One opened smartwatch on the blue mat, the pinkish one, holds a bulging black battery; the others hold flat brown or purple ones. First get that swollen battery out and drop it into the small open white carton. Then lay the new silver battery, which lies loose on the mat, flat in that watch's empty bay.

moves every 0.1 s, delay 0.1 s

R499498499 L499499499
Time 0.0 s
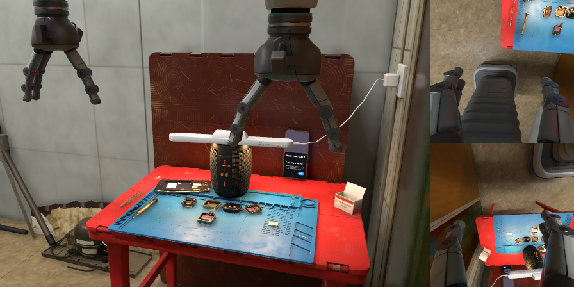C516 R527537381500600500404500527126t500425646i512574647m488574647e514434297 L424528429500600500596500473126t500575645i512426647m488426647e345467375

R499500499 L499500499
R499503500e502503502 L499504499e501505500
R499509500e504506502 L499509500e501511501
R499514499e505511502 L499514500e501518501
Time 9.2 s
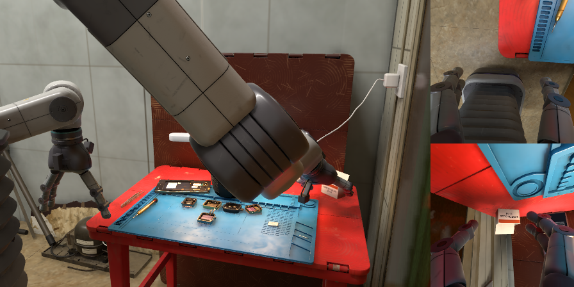C516 R572593467550561562422501562083t500449646i512549647m488549647e510528346 L424590429499600500596500473126t500575645i512426647m488426647e345548379

R497502506
R499498504
hold
hold
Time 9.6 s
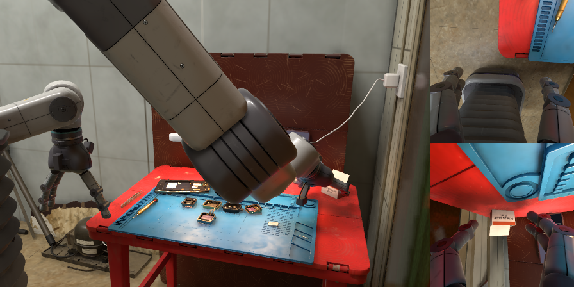C516 R571594470549559564421501561083t500449646i512549647m488549647e507530348 L424589429499600500596500473126t500575645i512426647m488426647e345548379

hold
R502499501
R504500504501500499500
R507501509
R511502512
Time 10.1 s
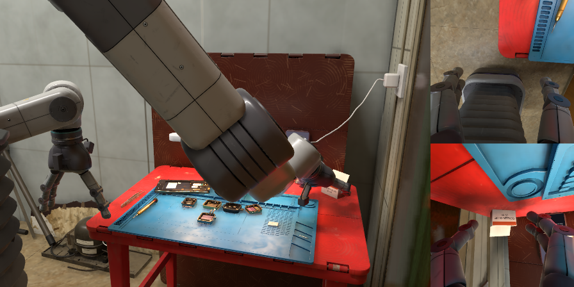C516 R573595471550559564421501561083t500449646i512549647m488549647e507530350 L424590429499600500596500473126t500575645i512426647m488426647e345548379

R512502514
R511502514
R508501512
R506500510
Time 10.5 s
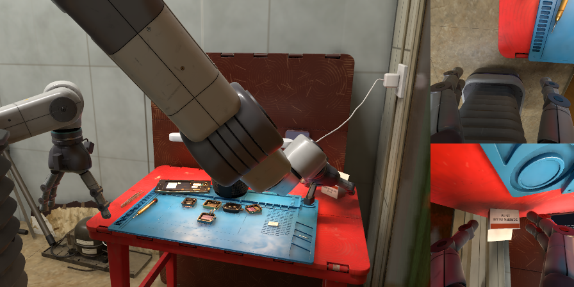C516 R578597477550558564421501561083t500449646i512549647m488549647e506529360 L424590429499600500596500473126t500575645i512426647m488426647e345548379

R502500506
R501499504
hold
hold
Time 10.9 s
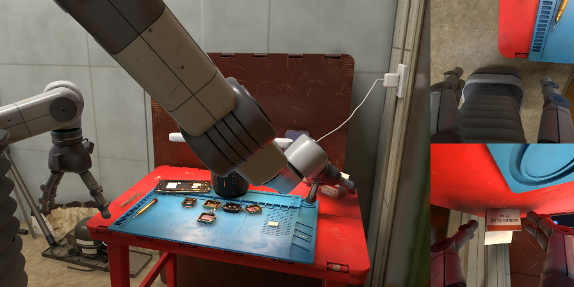C516 R580598480550558564421501561083t500449646i512549647m488549647e504528366 L424590429499600500596500473126t500575645i512426647m488426647e345548379

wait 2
Rt500507500i500495500m500495500
hold
Ri500495500m500495500
Rt500501500i500495500m500495500
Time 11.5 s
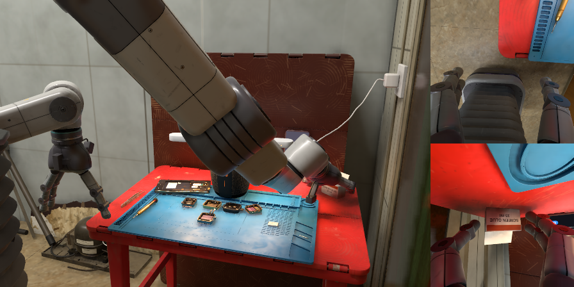C516 R579598480550558564421501561075t500454646i512546647m488546647e504528366 L424590429499600500596500473126t500575645i512426647m488426647e345548379

Ri500495500m500495500
Rt500501500i500495500m500495500
Rt500503500i500495500m500495500
Rt500504500i500495500m500495500
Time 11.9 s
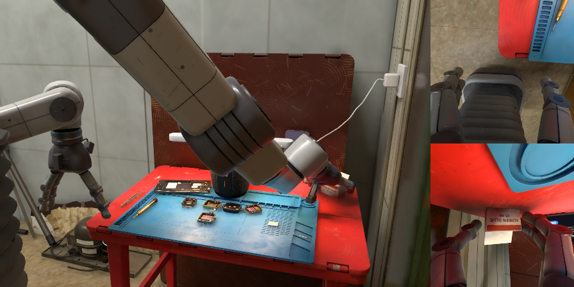C516 R579598480550558564421501561069t500455646i512541647m488541647e504528366 L424590429499600500596500473126t500575645i512426647m488426647e345548379

Rt500504500i500495500m500495500
Rt500505500i500495500m500495500
Rt500505500i500495500m500495500
Rt500500499i500500499m500495500
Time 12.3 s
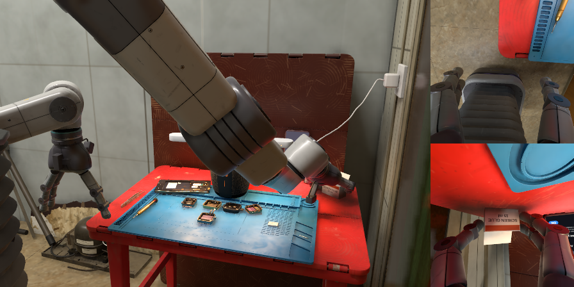C516 R579598480550558564421501561059t500459646i512536647m488535647e504528366 L424590429499600500596500473126t500575645i512426647m488426647e345548379

Rm500495500
Rt500499500m500495500
Rm500499500
Rt500505500i500498500m500498499
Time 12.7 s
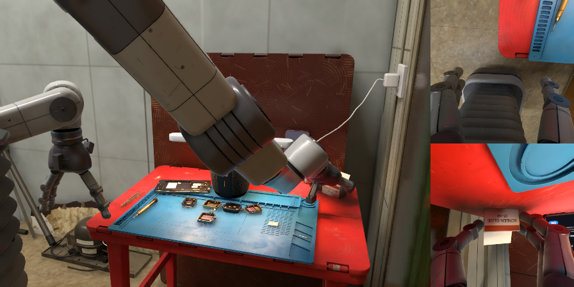C516 R579598480550558564421501561057t500459645i512536646m488530647e504528366 L424590429499600500596500473126t500575645i512426647m488426647e345548379

Rm500499499
hold
Ri500497501m500497500
hold
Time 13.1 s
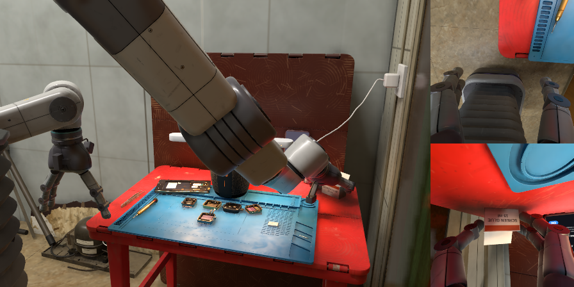C516 R579598480550558564421501561056t500460646i512535646m488531646e504528366 L424590429499600500596500473126t500575645i512426647m488426647e345548379

Ri500497500
hold
R499497499
R499496499500501500500
R498495499
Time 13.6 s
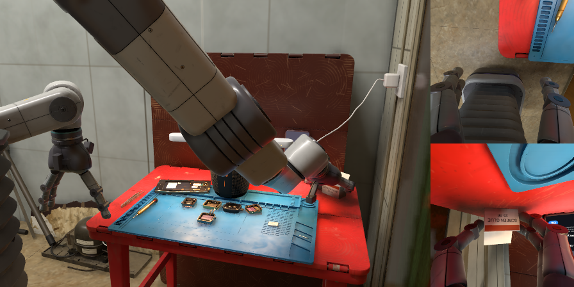C516 R579598480550558564421501561055t500460646i512535647m488531647e504528366 L424590429499600500596500473126t500575645i512426647m488426647e345548379

R497493497
R496491493
R494489484
R490488473
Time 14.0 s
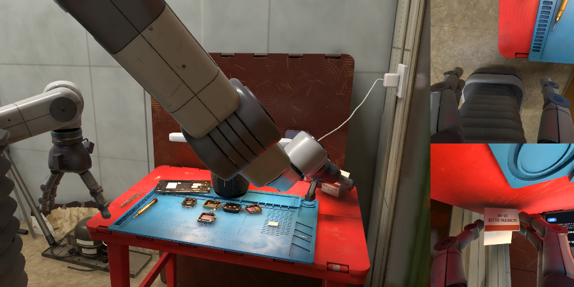C516 R578596478550558564421501561055t500460646i512535647m488531647e506528363 L424590429499600500596500473126t500575645i512426647m488426647e345548379

R487488461500503500500
R484489450500508500500
R483492444500515500500
R482494444500523500500
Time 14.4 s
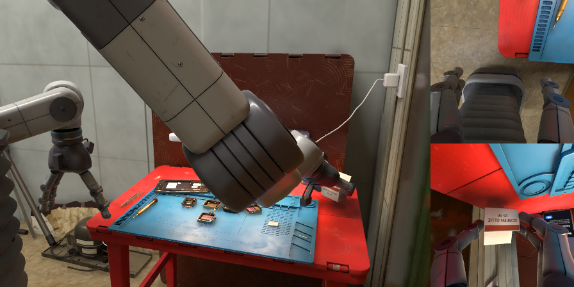C516 R573592460555559559426501567055t500460646i512535647m488531647e508529343 L424590429499600500596500473126t500575645i512426647m488426647e345548379

R483496449500528500500
R485498455500531499500
R488498461500531499500
R489498465500530499500
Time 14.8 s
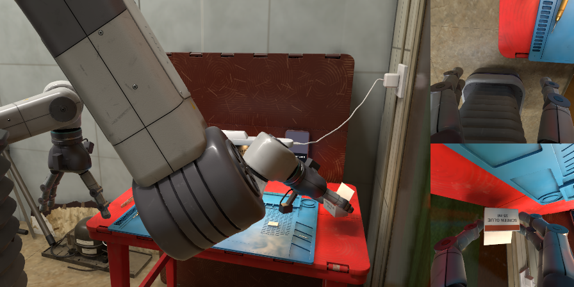C516 R567591439573559534457500590055t500460646i512535647m488531647e497536330 L424590429499600500596500473126t500575645i512426647m488426647e345548379

R490499467500529500500e478513513
R491501472500527500500
R493502477500523499500
R494504482499520499500
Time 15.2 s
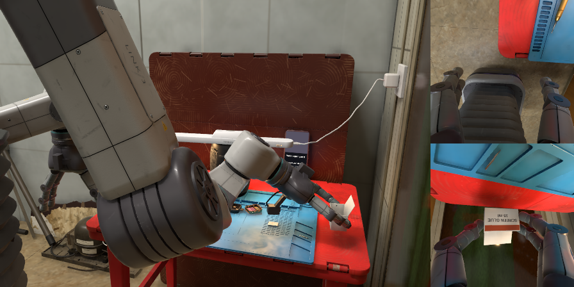C516 R564591425581559504495500600055t500460646i512535647m488531647e488541333 L424589429499600500596500473126t500575645i512426647m488426647e345548379

R496505486499517500500
R497507490500513500500
R497507493500509500500
R498506496500506500500
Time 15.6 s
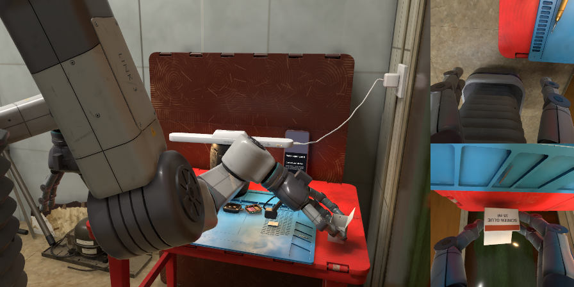C516 R563594419580559486517501599055t500460646i512535647m488531647e483544340 L424590429499600500596500473126t500575645i512426647m488426647e345548379

R499505498
R499504499500501500500
R499502500
R499500500
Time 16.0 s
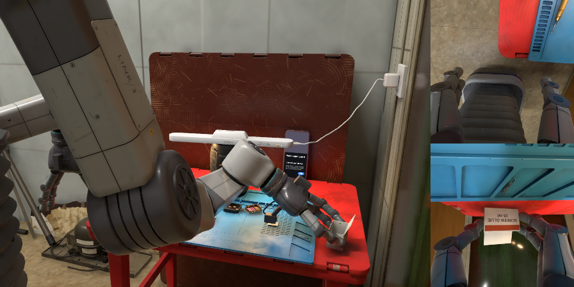C516 R563597419579559483521501598055t500460646i512535647m488531647e482544342 L424590429499600500596500473126t500575645i512426647m488426647e345548379

R499500500
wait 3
Rt500502500i500499500m500499500
Rt500501500i500499500m500499500
Rt500499500i500501500m500501500
Rt500498500i500502500m500502500
R497494500t500497500i500503500m500503500
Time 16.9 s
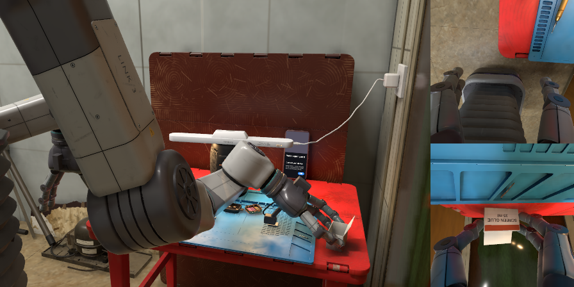C516 R563598419579559483521501598058t500459646i512536647m488532647e482544342 L424590429499600500596500473126t500575645i512426647m488426647e345548379

R493488501t500497500i500503500m500503500
R485479502500498501500t500492500i500509500m500513500
R476472504500495503500i500510500m500514500
R465471507501489507500t500496500
